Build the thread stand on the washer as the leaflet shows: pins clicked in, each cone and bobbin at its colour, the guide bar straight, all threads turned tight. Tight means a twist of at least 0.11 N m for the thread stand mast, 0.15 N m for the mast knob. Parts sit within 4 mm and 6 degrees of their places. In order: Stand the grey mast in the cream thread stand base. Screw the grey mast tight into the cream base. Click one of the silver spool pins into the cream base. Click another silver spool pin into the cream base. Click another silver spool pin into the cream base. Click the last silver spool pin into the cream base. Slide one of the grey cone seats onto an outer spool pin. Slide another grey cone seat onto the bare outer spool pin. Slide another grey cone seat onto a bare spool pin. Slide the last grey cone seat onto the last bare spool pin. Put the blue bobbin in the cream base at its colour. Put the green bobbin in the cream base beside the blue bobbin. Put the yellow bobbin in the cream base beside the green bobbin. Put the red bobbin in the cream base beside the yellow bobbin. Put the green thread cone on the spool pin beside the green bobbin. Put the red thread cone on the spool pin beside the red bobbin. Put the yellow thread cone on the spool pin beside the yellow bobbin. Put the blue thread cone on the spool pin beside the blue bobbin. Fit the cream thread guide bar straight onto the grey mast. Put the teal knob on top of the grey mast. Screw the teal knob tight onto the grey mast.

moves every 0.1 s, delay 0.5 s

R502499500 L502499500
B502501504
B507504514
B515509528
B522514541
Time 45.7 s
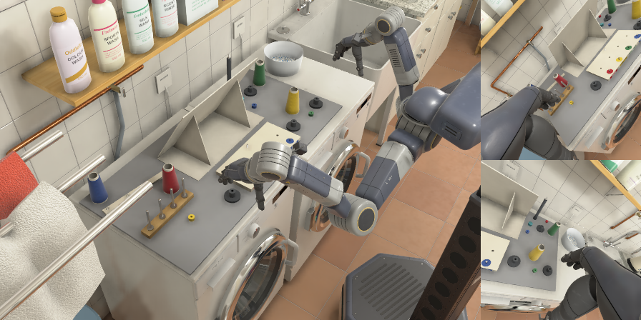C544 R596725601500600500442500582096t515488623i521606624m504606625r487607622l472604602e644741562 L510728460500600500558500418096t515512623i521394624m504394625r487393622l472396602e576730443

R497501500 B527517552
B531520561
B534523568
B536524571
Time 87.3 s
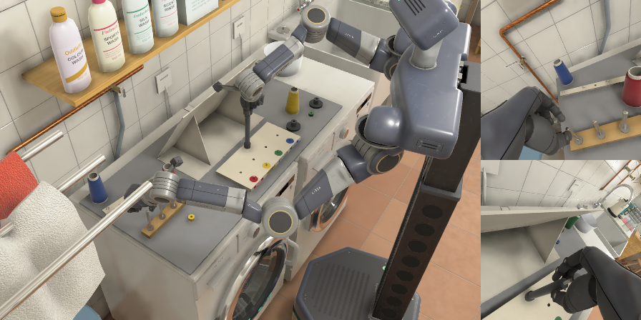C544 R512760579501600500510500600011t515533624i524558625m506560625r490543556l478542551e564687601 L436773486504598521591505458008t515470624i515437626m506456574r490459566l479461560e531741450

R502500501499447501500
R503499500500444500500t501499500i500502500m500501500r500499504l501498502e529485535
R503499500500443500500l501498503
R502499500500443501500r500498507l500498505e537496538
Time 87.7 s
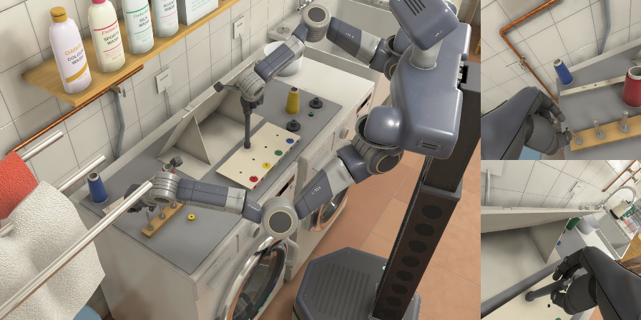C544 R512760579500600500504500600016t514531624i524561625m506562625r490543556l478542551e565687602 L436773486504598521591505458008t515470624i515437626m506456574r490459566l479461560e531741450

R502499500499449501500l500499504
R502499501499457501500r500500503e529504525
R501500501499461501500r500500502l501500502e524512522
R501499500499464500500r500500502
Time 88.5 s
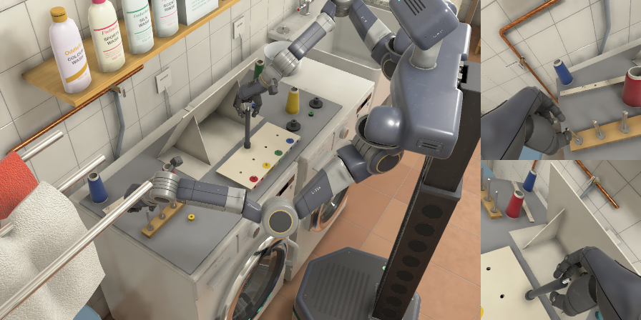C544 R512760579500600500400500507021t515529624i524565625m506565625r490541563l478539557e590680630 L436773486504598521591505458008t515470624i515437626m506456574r490459566l479461560e531741450

R501500501500464500500
R501500500500463500500e487532495
R501500500501458501500
R501499500501452501500e468517479
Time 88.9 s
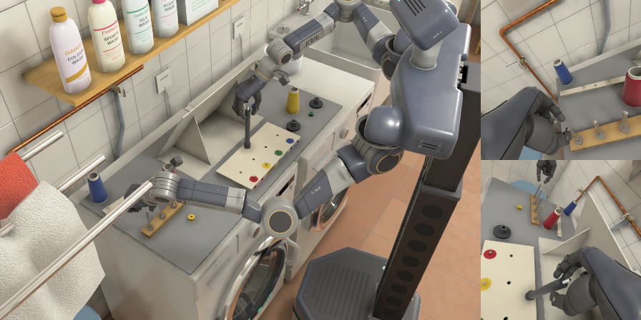C544 R512760579500600500409500458021t515529624i524565625m506565625r490541565l479539559e596688637 L436772486504598521591505458008t515470624i515437626m506456574r490459566l479461560e531741450

R501500500500447500500
R500500500500444500500e452502458
R500500500501443500500
R501499500501444501500
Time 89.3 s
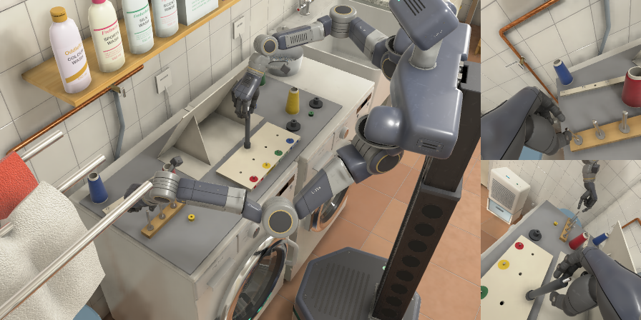C544 R512760580500600500445500416021t515529624i524565625m506565625r490540566l479539560e595705638 L436773486504598521591505458008t515470624i515437626m506456574r490459566l479461560e531741450

R502498499501461501500
R502498500501484500500
R502499502502496500500
hold
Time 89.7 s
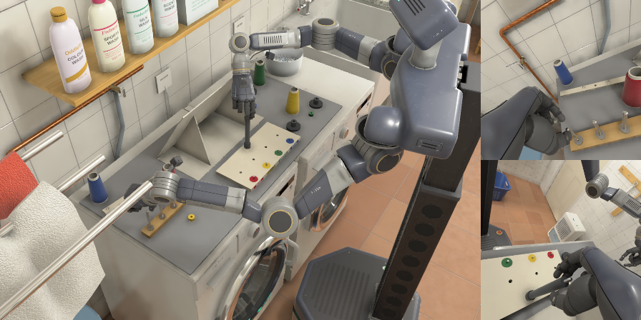C544 R512760580500600499524499403021t515529624i524565625m506565625r490540566l479539560e579710626 L436772486504598521591505458008t515470624i515437626m506456574r490459566l479461560e531741450

hold
hold
hold
R501499500
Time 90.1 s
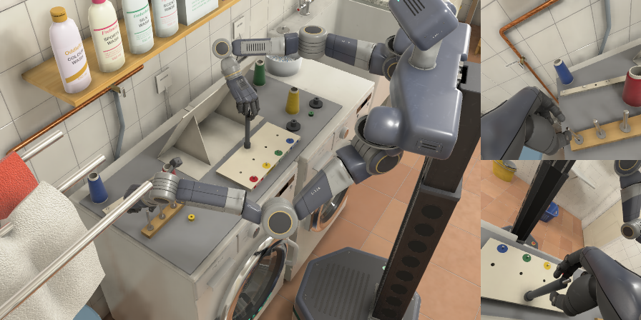C544 R512760579500600498565499424021t515529624i524565625m506565625r490540566l479539560e566708610 L436773486504598521591505458008t515470624i515437626m506456574r490459566l479461560e531741450

hold
R502500501
R502500501
hold
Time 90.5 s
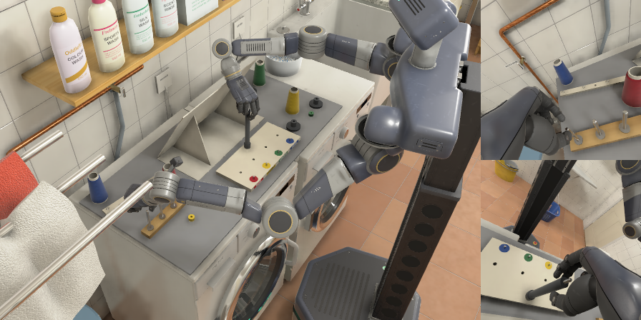C544 R512760580500600500565500424021t515529624i524565625m506565625r490540566l479539560e566708609 L436773486504598521591505458008t515470624i515437626m506456574r490459566l479461560e531741450

Rt500505500i500496500m500496500
R503499500500502500500
R504499499500503500500t500505500i499496500m500496500e500498502
Rt500504500i499501500m500495500e501496501
Rt500499500
Rt501503499i500499500m500500499
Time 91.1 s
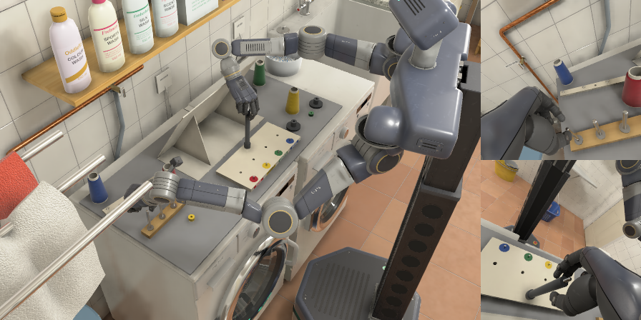C544 R511760580500600500565500424021t515529624i524565625m506565625r490540566l479539560e566708609 L436773486504598521591505458008t515470624i515437626m506456574r490459566l479461560e531741450

Rt501508497i500496499m500498498r500500498l500500498
Rt501507498m500499499r500500497l501500497
R502500501499507500500m500498499r500500497
R503500501500529500500t500507498i499497499m500497499r500500497l501501497
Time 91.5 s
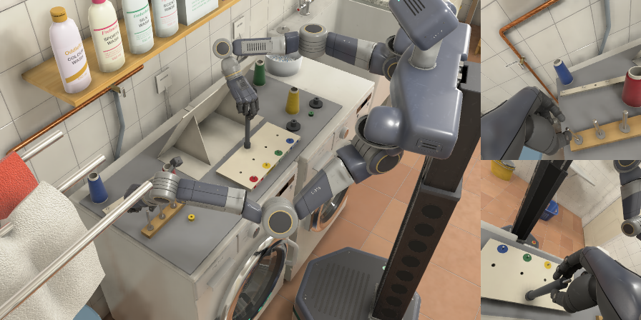C544 R512760579500600500563500422013t515533625i524562625m506560625r490540566l479539560e567707610 L436773486504598521591505458008t515470624i515437626m506456574r490459566l479461560e531741450

R503500501500548500500t501508498m500496499r500500497
R503499501499556501500t502509497i499496499r500500497l500500498e544505549
R503499500499557501500t503510497m500495498r500500497l500500498
R503499500499555500500t503511497i499495499l500500498
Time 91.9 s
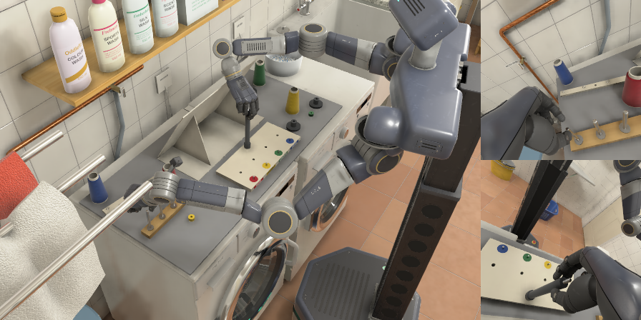C544 R512760579500600500563500422012t515534624i524561625m506560625r490541564l479539558e567707610 L436773486504598521591505458008t515470624i515437626m506456574r490459566l479461560e531741450

R502499499499551500500m500494497r500501497l500501498e533479523 Le498498503
R502499499499544500500l500501498
R502499499500538501500e513464505
R502499499500535501500i499495498r500501499l500501499
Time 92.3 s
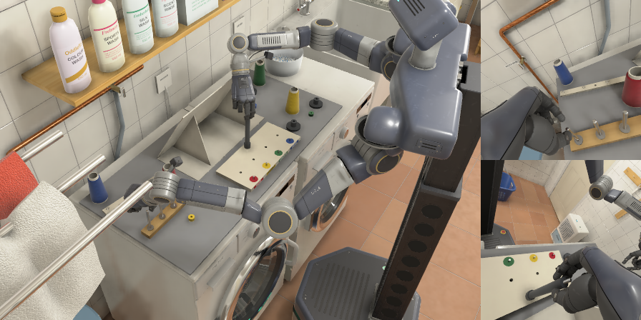C544 R512760580500600500506500400011t514535624i523561625m506560625r490540561l479540555e580709627 L436773486504598521591505458008t515470624i515437626m506456574r490459566l479461560e531741450

R502499499500533500500e498456490
R501499499500531500500e494463487
R501499499500530500500r499501499e492485491
R502499499500531500500e489499493
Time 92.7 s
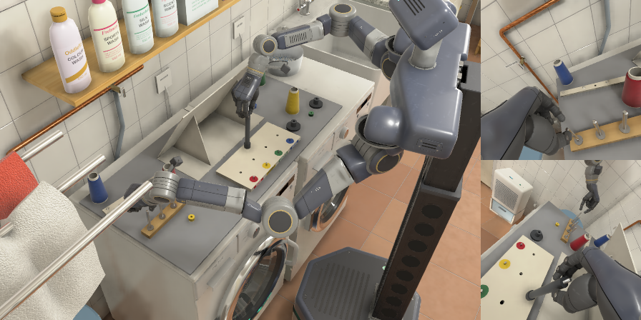C544 R512760580500600500435500424010t514535624i523560625m506560625r490541557l479541552e595702638 L436772486504598521591505458008t515470624i515437626m506456574r490459566l479461560e531741450

R501499499501534500500
R501499499501538500500
R500499499501542500500e471496477
R500499499501549500500e464498468
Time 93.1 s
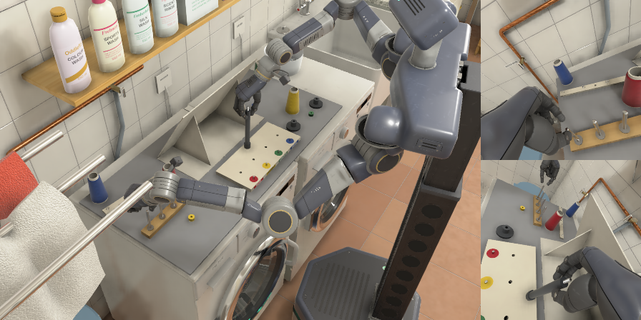C544 R512760579500600499406500465010t514535624i523560625m506560625r490542556l478542551e596684635 L436773486504598521591505458008t515470624i515437626m506456574r490459566l479461560e531741450

R500499499501555500500
R499499500501557500500e461508459
R499499500501557499500
R500499500501557499500e469517460
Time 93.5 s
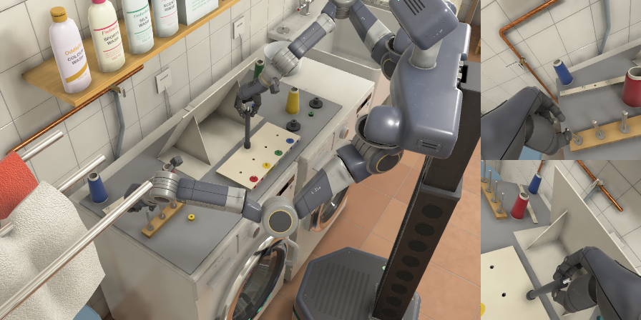C544 R513760579500600499401501517010t514535624i523561625m506560625r490543556l478542551e590682631 L436773486504598521591505458008t515470624i515437626m506456574r490459566l479461560e531741450

R500499501501551500500
R501499501501530500500
R501498501501510499500
hold
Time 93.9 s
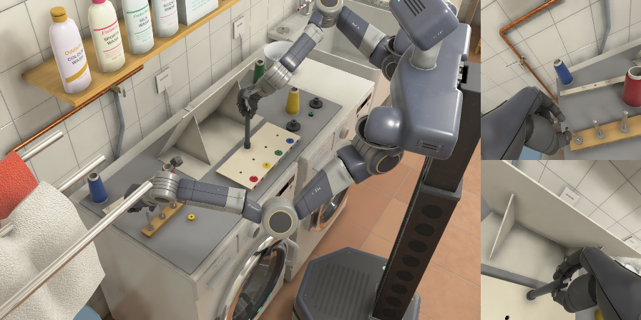C544 R512760579500600498443501582010t514535624i523560625m506560625r490543556l478542551e574683616 L436772486504598521591505458008t515470624i515437626m506456574r490459566l479461560e531741450

Rt504511497
Rt503508497i500496499m500496498
R501499501500499501500t501502500i500499500m500499500
R501499501500498501500t500499500i500501500m500501500
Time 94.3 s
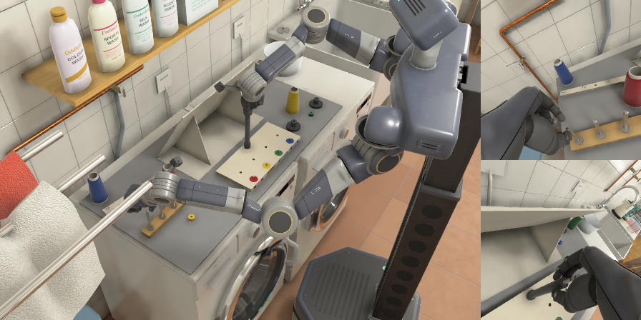C544 R512760579499600499509501600010t514535624i523560625m506560625r490543556l478542551e565690604 L436773486504598521591505458008t515470624i515437626m506456574r490459566l479461560e531741450

R501499501500498500500t500498500i499502500m500502500
R501499500500494500500t500497500i500504500m500504500
R502499500500473500500i500503500e510487513
R503499501500453500500i500501500
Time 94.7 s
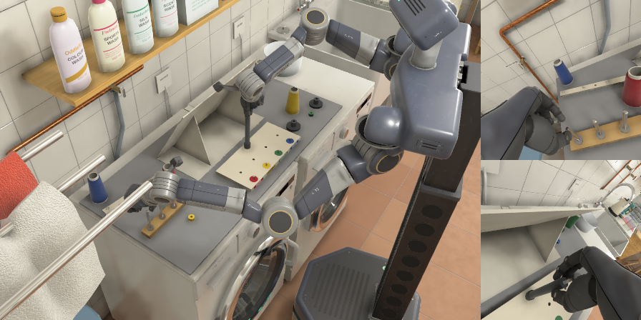C544 R512760579500600500510500600011t515535624i524560625m506560625r490543556l478542551e564690603 L436773486504598521591505458008t515470624i515437626m506456574r490459566l479461560e531741450

R504499501500445500500t500498500r500499501l500499501e527484535
R503499501500444500500r501497503e531487537
R503500501500443500500i500501500r500498506l501498505
R502500500499445501500t501499500m500501500l501499504e538499538
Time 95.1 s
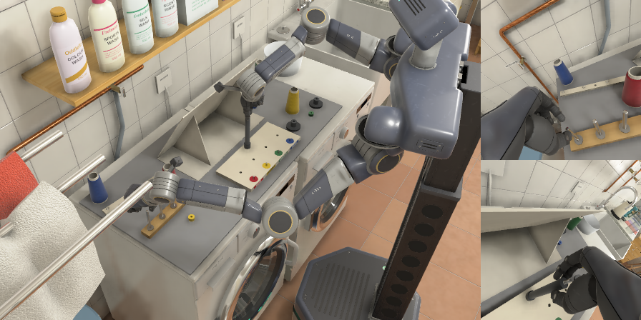C544 R512760579500600500504500600016t514532624i523563625m506563625r490543556l478542551e565690604 L436773486504598521591505458008t515470624i515437626m506456574r490459566l479461560e531741450

R501499500499452501500r500500503l501498503
R501499501500459501500r500500502l500500504e527499520
R502500501500463500500r500500502l500500504
R501499501499466500500r500500502e516509514
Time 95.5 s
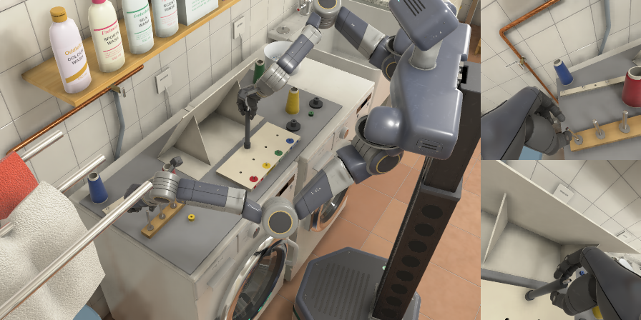C544 R512760579500600500432500574020t514530624i523564625m506565625r490541557l478541552e576682618 L436772486504598521591505458008t515470624i515437626m506456574r490459566l479461560e531741450

R500498501499469501500r500500502
R500499501499469501500r500500502
R501500501500468500500e504531510
R501500501500467500500
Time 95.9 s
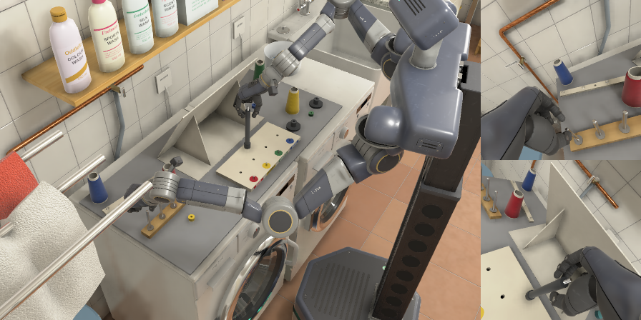C544 R513760579500600501400500508022t515529624i523565625m506565625r490540562l479539557e590681631 L436773486504598521591505458008t515470624i515437626m506456574r490459566l479461560e531741450

R501499501500466500500
R501500501500464500500e486534495
R501500500501457500500
R501500500501451500500e465517477
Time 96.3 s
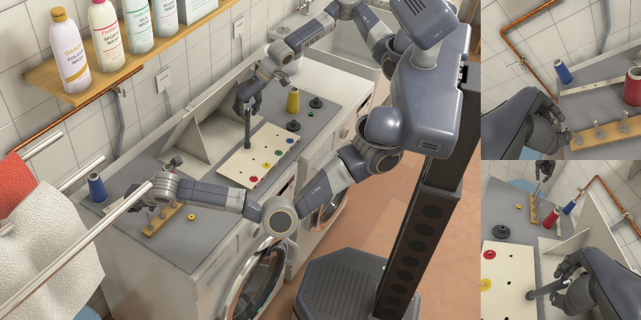C544 R512760579500600500409500459021t515529624i523565625m506566625r490540565l478539560e596688637 L436773486504598521591505458008t515470624i515437626m506456574r490459566l479461560e531741450

R501500500500446500500
R500499500500444501500e452502458
R501500500501443500500
R501499500502445500500
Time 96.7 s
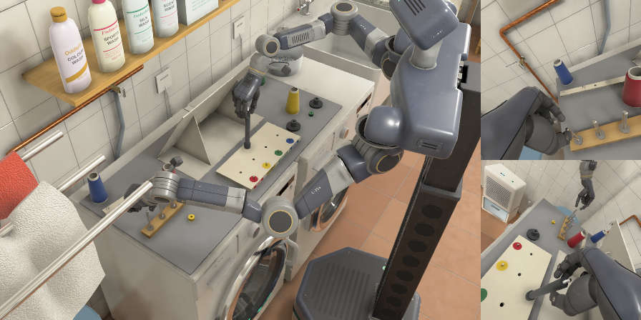C544 R512760580500600500441500419022t515529624i523565625m506566625r490540566l478539560e594703638 L436772486504598521591505458008t515470624i515437626m506456574r490459566l479461560e531741450

R501498499501465500500
R502498500501487500500
hold
hold
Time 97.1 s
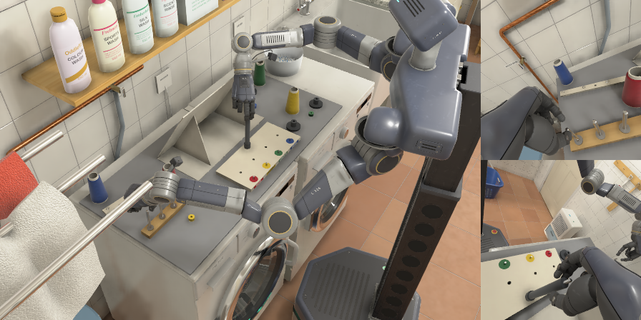C544 R512760580499600499517499401022t515529624i523565625m506566625r490540566l478539560e578709625 L436772486504598521591505458008t515470624i515437626m506456574r490459566l479461560e531741450

hold
hold
hold
hold
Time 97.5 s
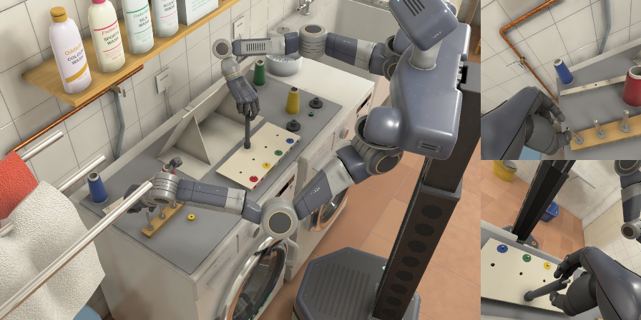C544 R512760579500600499565499424022t515529624i523565625m506566625r490540566l478539560e566707610 L436773486504598521591505458008t515470624i515437626m506456574r490459566l479461560e531741450

Re499506497
Rt500504500i500497500m500496500
R502500500500502500500t500505500m500495500
R501499500500503500500i500497500m500495500
